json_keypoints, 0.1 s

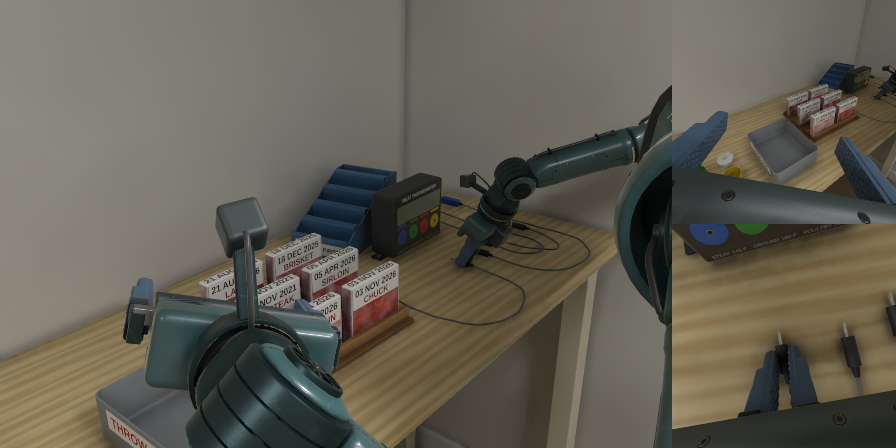R 509 -357 15, 45 -7 -89, -15 -99 0, 11. L 365 467 357, 73 -65 -22, -68 -67 -28, 110. Base. Camera 35 808 620, 51 -77 -39, -84 -54 -3
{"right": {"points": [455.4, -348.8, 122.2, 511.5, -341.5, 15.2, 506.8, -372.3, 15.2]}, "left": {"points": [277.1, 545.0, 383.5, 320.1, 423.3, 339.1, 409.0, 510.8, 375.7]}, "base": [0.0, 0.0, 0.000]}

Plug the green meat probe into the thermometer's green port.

{"right": {"points": [458.6, -349.9, 131.3, 513.6, -348.2, 24.2, 510.6, -368.0, 24.2]}, "left": {"points": [277.8, 544.6, 383.7, 320.8, 422.9, 339.2, 409.7, 510.4, 375.8]}, "base": [-0.1, -0.1, 0.000]}
